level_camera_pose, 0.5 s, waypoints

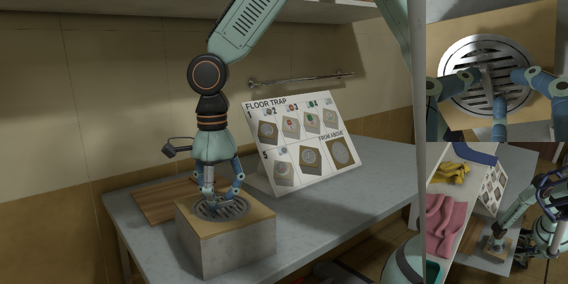R -8 260 535, 0 100 0, 27 0 96, 37, tips 0 -28 147, 22 13 146, -19 16 147. Base. Camera 369, -2 25 97, 100 6 0
R498565384500600500527500596037t500500500i500500500m500500500 B500500500

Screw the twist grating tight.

R500552383488599504516498599050t500497499i506503500m486498500
